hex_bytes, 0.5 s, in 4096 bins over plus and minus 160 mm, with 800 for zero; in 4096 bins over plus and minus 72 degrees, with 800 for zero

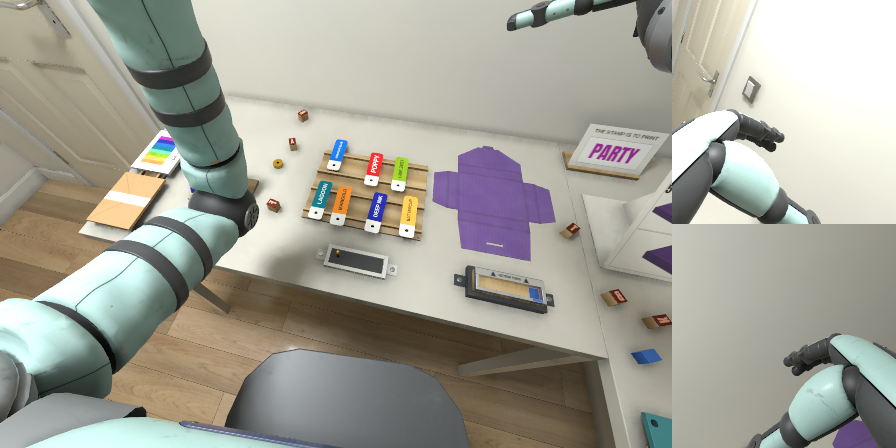R 200 120 321, -62 41 67, 72 -4 69, 81, tips 13 -10 103, 18 89 104, 3 90 105. L -136 81 452, 52 29 80, 84 0 -54, 81, tips 13 10 103, 18 -89 104, 3 -89 105. Base. Camera 537, -2 85 52, 100 2 0

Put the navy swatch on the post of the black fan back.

7F78188258008008000008008008008008008008008008007F97ED826800800800000800800800800800800800800800678A5974E
